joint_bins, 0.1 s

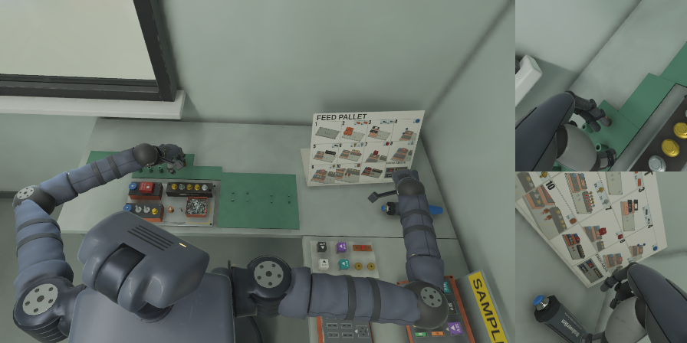R joints 76 107 -84 90 70 -41 -8, 377 -748 157, -6 -48 -88, 99 -12 0, 44, tips 15 6 124, 15 87 125, 6 44 74, -10 40 66, -21 39 59. L joints 78 29 -86 95 54 -61 46, 592 33 86, -1 0 -100, -89 45 1, 32, tips 15 -23 125, 24 -70 125, 6 -70 126, -10 -40 66, -22 -39 59. Torso joints 679. Camera -82 -153 1062, 54 -10 -84, -11 -99 5

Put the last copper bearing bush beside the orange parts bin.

128 128 128 129 128 128 128 117 128 128 128 128 128 128 128 128 128 128 128 128 128 128 128 128 121 126 113 129 134 127 85 128 128 128 128 128 128 128 128 128 128 128 128 128 128 128 128
